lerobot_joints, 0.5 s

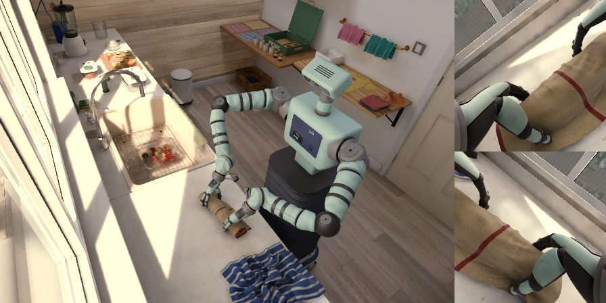R joints 83 44 -104 99 49 -50 117, 509 -72 925, -2 20 -98, 99 10 0, 69, tips 13 0 105, 17 80 106, 3 83 106. L joints 62 43 -77 104 52 -78 118, 494 78 926, 2 -19 -98, -99 -10 0, 69, tips 13 1 105, 18 -79 106, 3 -82 105. Torso joints 338. Base. Camera 966 700 2063, -41 -62 -67, -86 51 6
{"right_j1.pos": 82.8, "right_j2.pos": 43.5, "right_j3.pos": -103.5, "right_j4.pos": 99.3, "right_j5.pos": 48.8, "right_j6.pos": -50.2, "right_j7.pos": 117.0, "right_grip.pos": 86, "right_thumb_x.pos": 12.7, "right_thumb_y.pos": -0.1, "right_thumb_z.pos": 104.7, "right_index_x.pos": 17.4, "right_index_y.pos": 80.4, "right_index_z.pos": 105.9, "right_middle_x.pos": 3.4, "right_middle_y.pos": 83.0, "right_middle_z.pos": 105.5, "left_j1.pos": 62.0, "left_j2.pos": 43.0, "left_j3.pos": -77.4, "left_j4.pos": 104.1, "left_j5.pos": 51.5, "left_j6.pos": -77.9, "left_j7.pos": 118.3, "left_grip.pos": 85, "left_thumb_x.pos": 12.9, "left_thumb_y.pos": 0.5, "left_thumb_z.pos": 104.7, "left_index_x.pos": 18.0, "left_index_y.pos": -79.3, "left_index_z.pos": 105.5, "left_middle_x.pos": 3.4, "left_middle_y.pos": -82.0, "left_middle_z.pos": 105.2, "t1.pos": 337.8, "forward.pos": 0.0, "left.pos": 0.0, "turn_left.pos": 0.0}

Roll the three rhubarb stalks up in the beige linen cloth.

{"right_j1.pos": 82.8, "right_j2.pos": 43.5, "right_j3.pos": -103.5, "right_j4.pos": 99.3, "right_j5.pos": 48.8, "right_j6.pos": -50.2, "right_j7.pos": 117.0, "right_grip.pos": 69, "right_thumb_x.pos": 12.7, "right_thumb_y.pos": 6.1, "right_thumb_z.pos": 104.6, "right_index_x.pos": 17.3, "right_index_y.pos": 76.0, "right_index_z.pos": 105.8, "right_middle_x.pos": 3.4, "right_middle_y.pos": 75.4, "right_middle_z.pos": 105.5, "left_j1.pos": 62.1, "left_j2.pos": 43.0, "left_j3.pos": -77.4, "left_j4.pos": 104.1, "left_j5.pos": 51.5, "left_j6.pos": -77.9, "left_j7.pos": 118.3, "left_grip.pos": 67, "left_thumb_x.pos": 12.9, "left_thumb_y.pos": -6.5, "left_thumb_z.pos": 104.6, "left_index_x.pos": 18.0, "left_index_y.pos": -71.6, "left_index_z.pos": 105.5, "left_middle_x.pos": 3.4, "left_middle_y.pos": -72.4, "left_middle_z.pos": 105.2, "t1.pos": 337.8, "forward.pos": 0.0, "left.pos": -0.1, "turn_left.pos": 0.0}
